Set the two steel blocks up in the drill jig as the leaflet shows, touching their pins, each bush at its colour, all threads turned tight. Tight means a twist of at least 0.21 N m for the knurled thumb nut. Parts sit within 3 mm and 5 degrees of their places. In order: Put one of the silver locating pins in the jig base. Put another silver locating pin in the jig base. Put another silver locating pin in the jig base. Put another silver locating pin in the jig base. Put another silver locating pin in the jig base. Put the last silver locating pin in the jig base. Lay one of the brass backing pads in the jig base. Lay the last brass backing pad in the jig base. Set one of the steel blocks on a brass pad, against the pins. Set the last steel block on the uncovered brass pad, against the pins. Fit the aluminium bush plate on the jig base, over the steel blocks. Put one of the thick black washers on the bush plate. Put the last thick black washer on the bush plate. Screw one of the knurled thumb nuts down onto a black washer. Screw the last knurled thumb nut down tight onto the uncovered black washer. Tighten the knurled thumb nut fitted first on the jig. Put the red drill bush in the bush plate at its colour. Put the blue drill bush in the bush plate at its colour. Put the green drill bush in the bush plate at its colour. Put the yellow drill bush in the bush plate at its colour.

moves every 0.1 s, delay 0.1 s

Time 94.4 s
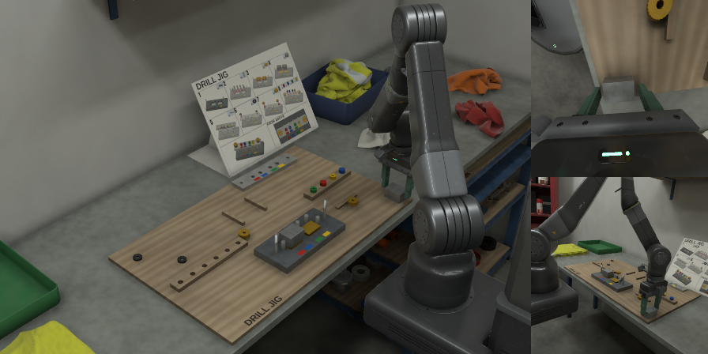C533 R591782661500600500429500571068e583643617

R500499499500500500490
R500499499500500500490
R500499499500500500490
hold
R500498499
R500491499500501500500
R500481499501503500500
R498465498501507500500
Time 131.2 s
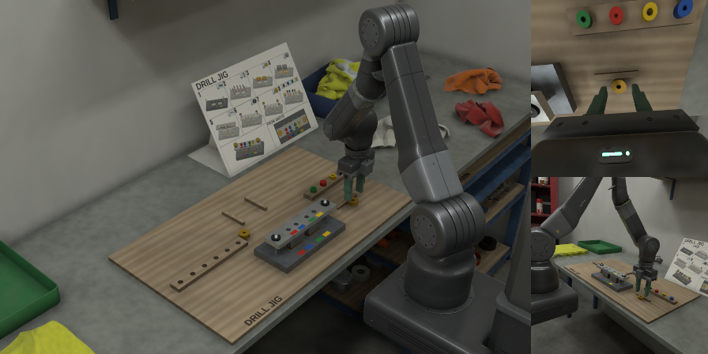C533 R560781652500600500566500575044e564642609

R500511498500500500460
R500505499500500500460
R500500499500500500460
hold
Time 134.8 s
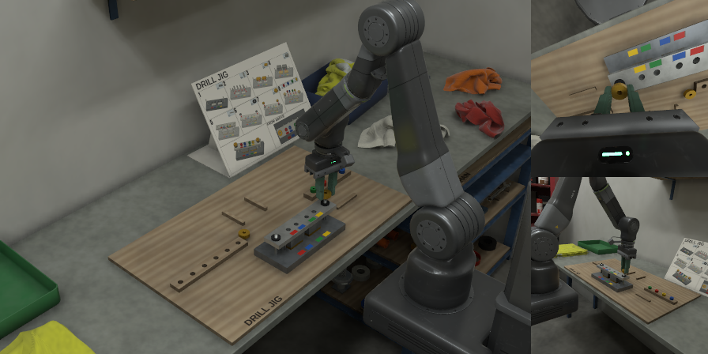C533 R538763628500600500418500443027e561628581

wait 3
R500500499
R500501499
R501502499
R501504499
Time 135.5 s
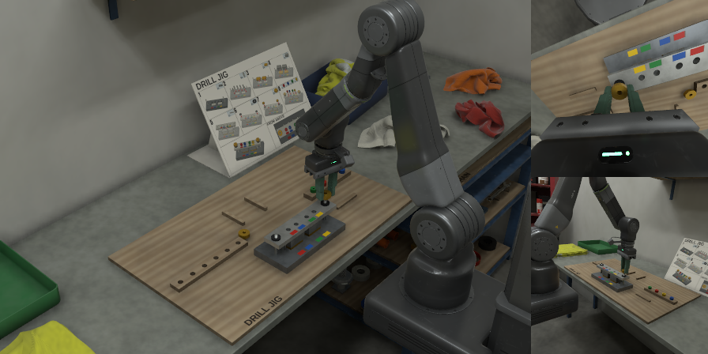C533 R538763627500600500418500443027e561628581

R501505499
R500504499
hold
hold
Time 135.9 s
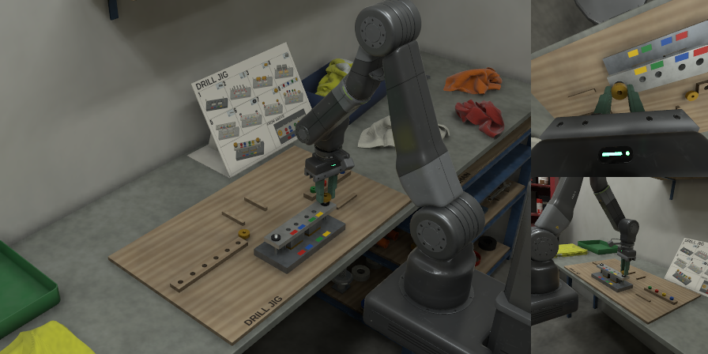C533 R538765627500600500418500443027e560628582

R500501500500518500500
R500502500500537500500
R500502500500549500500
R500502500500556500500
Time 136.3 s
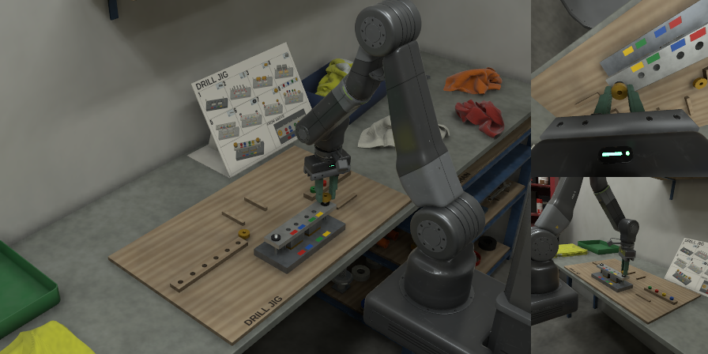C533 R538765627500600500406500467027e560629583

R500502500500559500500
R500502500500559500500
R500502500500559500500
R500502500500559500500
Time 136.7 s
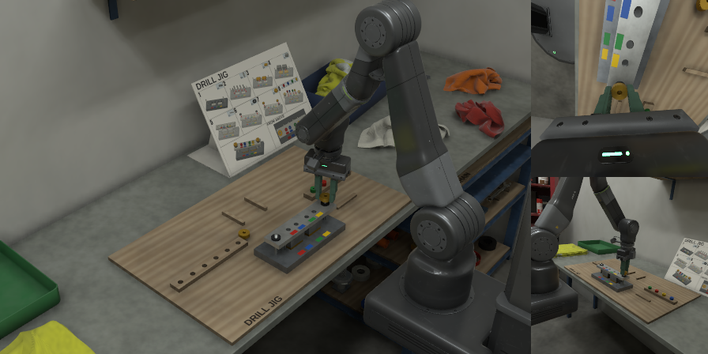C533 R538765627500600500413500550027e560629583

R500502500500559500500
R500502500500559500500
R500502500500559500500
R500502500500559500500
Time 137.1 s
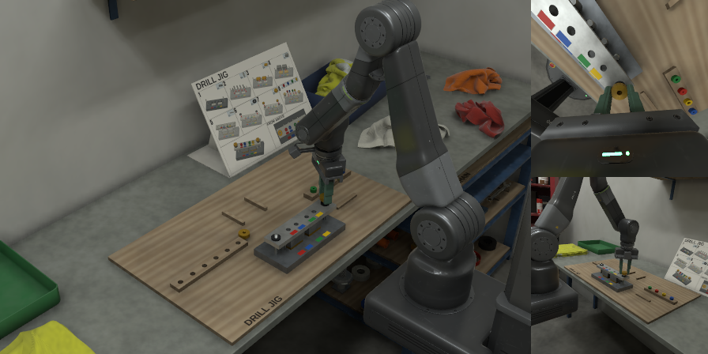C533 R538765627500600500484500599027e560629583

R500502500500559500500
R500502500500559500500
R500502500500559500500
R501502500500559500500
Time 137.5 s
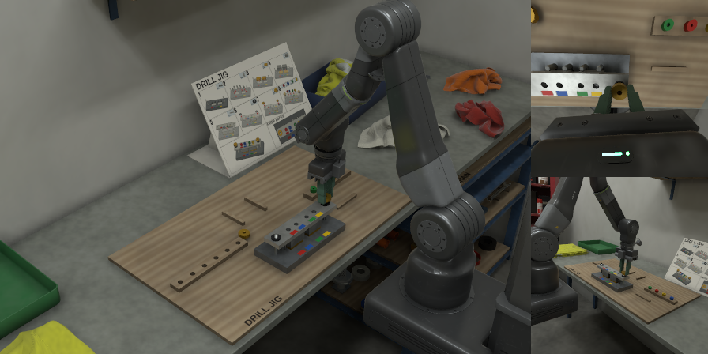C533 R538765627500600500574500567027e560629583

R501502500500559500500
R501502500500559500500
R501502500500559500500
R501502500500559500500
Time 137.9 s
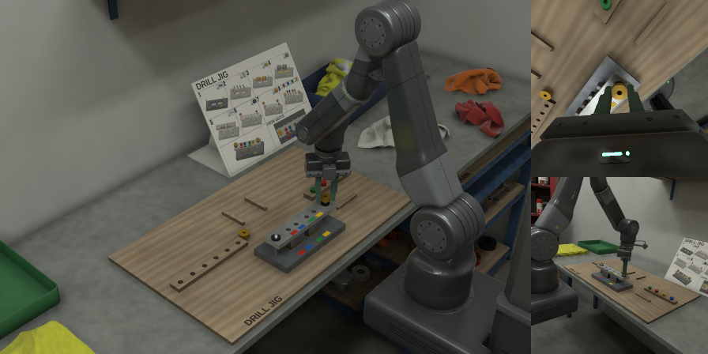C533 R538765627500600500600500496027e560629583

R501502500500559500500
R501502500500559500500
R501502500500559500500
R501502500500560500500
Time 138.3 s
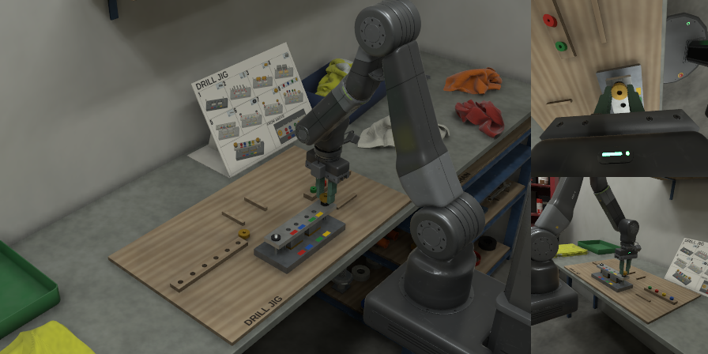C533 R538765627500600500560500420027e560629583

R501502500500560500500
R501502500500558500500
R501502500500550500500
R501502500500540500511
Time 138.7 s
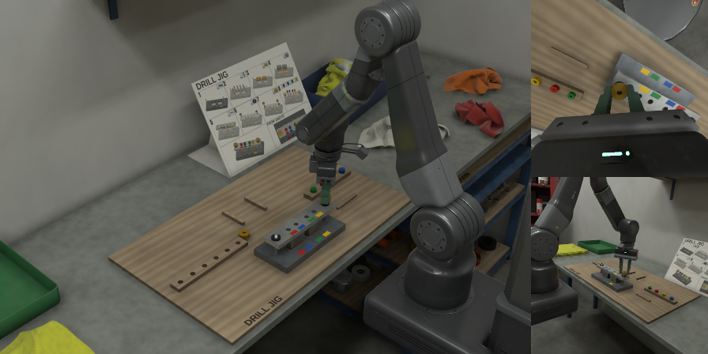C533 R538765627500600500467500406027e560629583

R501502500500523500500
R501502500500508500500
hold
hold
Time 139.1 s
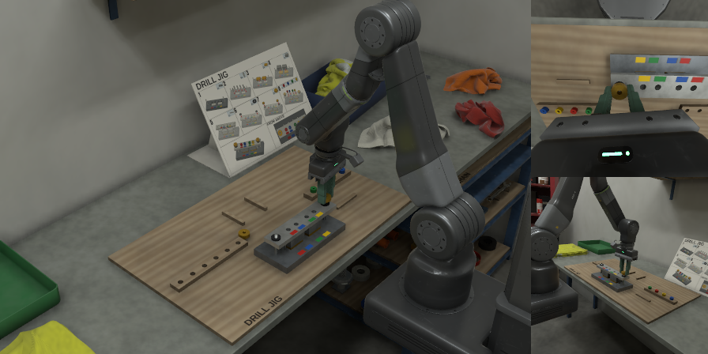C533 R538765627500600500442500419028e560629583

R500500499
R500499499500497500500
R500499499500482500500
R500499500500465500500
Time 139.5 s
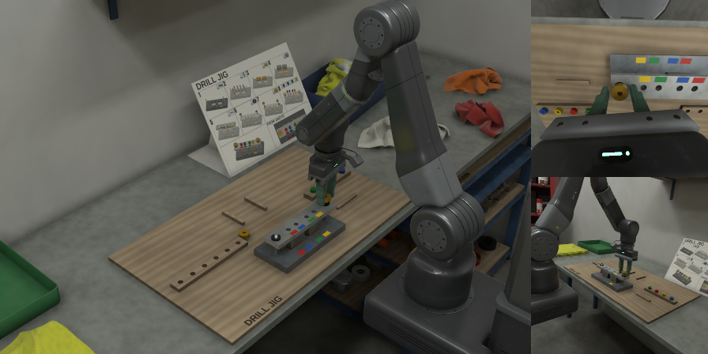C533 R538766627500600500446500416038e560629583

R500499500500452500500
R501499499500445500500
R501499499500443500500
R501499499500442500500
